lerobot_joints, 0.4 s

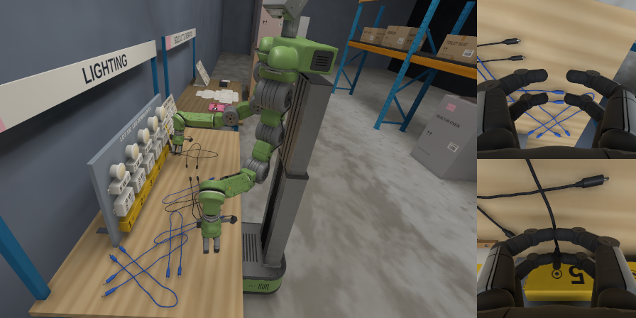R joints 5 2 44 41 154 94 53, 565 -231 841, 13 2 -99, -7 100 1, 0, tips 19 -8 132, 18 4 132, -18 11 129, -18 -11 130. L joints 57 -12 29 93 57 -144 -79, 274 489 918, 0 -1 -100, -17 98 0, 22, tips 18 19 130, 18 -19 131, -18 -19 131, -18 19 131. Torso joints 823. Base. Camera 239 1014 1636, -5 -84 -54, -100 0 10
{"right_j1.pos": 5.0, "right_j2.pos": 1.7, "right_j3.pos": 43.7, "right_j4.pos": 40.7, "right_j5.pos": 153.5, "right_j6.pos": 94.2, "right_j7.pos": 52.8, "right_grip.pos": 0, "right_thumb_x.pos": 18.5, "right_thumb_y.pos": -7.6, "right_thumb_z.pos": 132.4, "right_index_x.pos": 18.4, "right_index_y.pos": 4.4, "right_index_z.pos": 131.7, "right_middle_x.pos": -18.4, "right_middle_y.pos": 11.3, "right_middle_z.pos": 129.2, "right_ring_x.pos": -18.4, "right_ring_y.pos": -10.8, "right_ring_z.pos": 129.7, "left_j1.pos": 56.9, "left_j2.pos": -11.9, "left_j3.pos": 29.5, "left_j4.pos": 93.3, "left_j5.pos": 57.5, "left_j6.pos": -144.4, "left_j7.pos": -79.4, "left_grip.pos": 17, "left_thumb_x.pos": 18.4, "left_thumb_y.pos": 19.1, "left_thumb_z.pos": 130.2, "left_index_x.pos": 18.4, "left_index_y.pos": -18.9, "left_index_z.pos": 130.5, "left_middle_x.pos": -18.4, "left_middle_y.pos": -18.9, "left_middle_z.pos": 130.5, "left_ring_x.pos": -18.4, "left_ring_y.pos": 18.9, "left_ring_z.pos": 130.5, "t1.pos": 823.3, "forward.pos": 0.0, "left.pos": 0.0, "turn_left.pos": 0.0}

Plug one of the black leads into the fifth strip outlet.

{"right_j1.pos": 4.5, "right_j2.pos": 3.7, "right_j3.pos": 42.0, "right_j4.pos": 39.6, "right_j5.pos": 153.6, "right_j6.pos": 92.7, "right_j7.pos": 54.7, "right_grip.pos": 0, "right_thumb_x.pos": 18.5, "right_thumb_y.pos": 9.3, "right_thumb_z.pos": 118.4, "right_index_x.pos": 18.4, "right_index_y.pos": -19.8, "right_index_z.pos": 111.4, "right_middle_x.pos": -18.4, "right_middle_y.pos": -9.9, "right_middle_z.pos": 114.9, "right_ring_x.pos": -18.4, "right_ring_y.pos": 11.1, "right_ring_z.pos": 114.3, "left_j1.pos": 56.9, "left_j2.pos": -11.8, "left_j3.pos": 29.5, "left_j4.pos": 93.2, "left_j5.pos": 57.5, "left_j6.pos": -144.4, "left_j7.pos": -79.4, "left_grip.pos": 18, "left_thumb_x.pos": 18.4, "left_thumb_y.pos": 19.0, "left_thumb_z.pos": 130.3, "left_index_x.pos": 18.4, "left_index_y.pos": -19.5, "left_index_z.pos": 130.6, "left_middle_x.pos": -18.4, "left_middle_y.pos": -19.5, "left_middle_z.pos": 130.6, "left_ring_x.pos": -18.4, "left_ring_y.pos": 19.5, "left_ring_z.pos": 130.6, "t1.pos": 823.3, "forward.pos": -0.1, "left.pos": 0.0, "turn_left.pos": 0.0}
